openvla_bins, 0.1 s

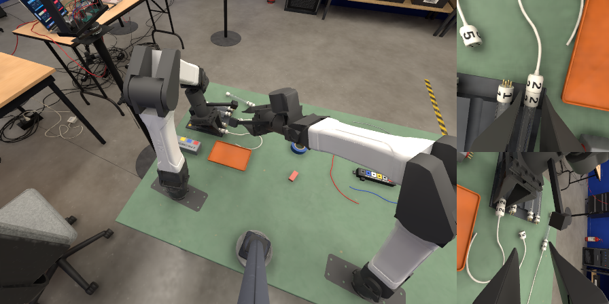R 56 -115 662, -35 -30 89, -9 -93 -34, 42. L -34 -92 792, 26 61 75, -32 78 -53, 29. Camera 1433, 0 -55 -83

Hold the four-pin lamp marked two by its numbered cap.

128 128 128 128 128 128 142 128 128 128 128 128 128 97
